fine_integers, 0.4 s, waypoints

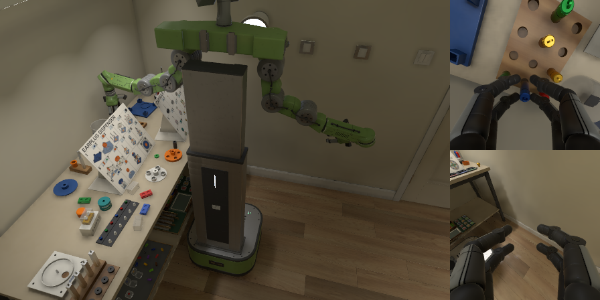R 264 -545 113, 67 51 -54, 60 -80 0, 40, tips 18 -28 147, 18 28 146, -18 28 146, -18 -28 147. L 180 749 87, 0 0 -100, -94 -35 0, 14, tips 18 15 147, 18 -15 147, -18 -17 148, -18 17 148. Base. Camera -1196 -346 1150, 74 21 -64, 27 -96 -1
26382,-54512,11328,-23844,-8031,-13084,4021,1842,-2806,14664,1842,2814,14648,-1842,2811,14618,-1842,-2805,14658,18014,74943,8703,25837,-17841,34,1395,1844,1474,14659,1842,-1521,14674,-1842,-1652,14761,-1842,1678,14782,0,0,0

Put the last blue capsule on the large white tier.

26371,-54535,11313,-23841,-8022,-13070,4040,1842,-2752,14688,1842,2862,14637,-1842,2836,14623,-1842,-2805,14604,17983,74914,14255,27641,-14905,125,1405,1844,1467,14652,1842,-1508,14678,-1842,-1254,14662,-1842,1278,14582,-5,0,2
